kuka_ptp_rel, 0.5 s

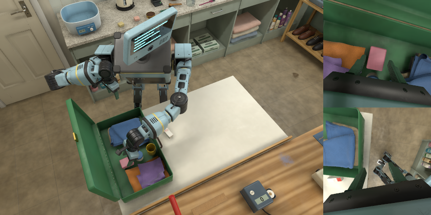R joints 139 47 -70 138 -58 102 -40, 306 -177 204, 1 0 -100, -69 -73 0, 64. L joints 123 -1 -91 50 -84 68 -12, 662 -73 63, 17 -33 -93, -89 -46 0, 63. Torso joints 320. Base. Camera 1145 171 1240, -58 -4 -81, -3 100 -3

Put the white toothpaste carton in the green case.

R: PTP_REL {A1 -0.05, A2 0.04, A3 -0.02, A4 -0.05, A5 -0.05, A6 0.02, A7 -0.10}
L: PTP_REL {A1 5.57, A2 4.96, A3 1.40, A4 7.14, A5 2.63, A6 4.22, A7 2.86}
